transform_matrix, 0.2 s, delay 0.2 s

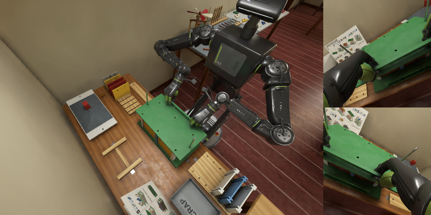R 417 -107 178, 13 19 -97, 99 -2 13, 0, tips 16 45 123, 25 57 125, 6 50 122, -10 43 56, -22 42 51. L 419 81 180, 13 -18 -98, -99 0 -13, 0, tips 13 -42 123, 19 -54 125, 6 -49 123, -10 -43 56, -22 -42 51. Base. Camera 860 268 939, -40 -42 -82, -76 65 4
right matrix: -0.009 0.991 0.135 0.417 0.982 -0.017 0.189 -0.107 0.190 0.134 -0.973 0.178; gripper: 0.000; thumb: 0.016 0.045 0.123; index: 0.025 0.057 0.125; middle: 0.006 0.050 0.122; ring: -0.010 0.043 0.056; little: -0.022 0.042 0.051
left matrix: -0.019 -0.991 0.133 0.419 -0.984 -0.004 -0.177 0.081 0.176 -0.134 -0.975 0.180; gripper: 0.000; thumb: 0.013 -0.042 0.123; index: 0.019 -0.054 0.125; middle: 0.006 -0.049 0.123; ring: -0.010 -0.043 0.056; little: -0.022 -0.042 0.051
base: 0.000 0.000 0.000

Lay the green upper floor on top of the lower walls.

right matrix: -0.012 0.990 0.139 0.417 0.982 -0.015 0.189 -0.108 0.189 0.139 -0.972 0.158; gripper: 0.001; thumb: 0.011 0.062 0.115; index: 0.021 0.041 0.119; middle: 0.005 0.036 0.112
left matrix: -0.021 -0.991 0.135 0.419 -0.984 -0.004 -0.180 0.082 0.179 -0.137 -0.974 0.161; thumb: 0.009 -0.061 0.114; index: 0.020 -0.035 0.116; middle: 0.006 -0.048 0.123; ring: -0.011 -0.043 0.055
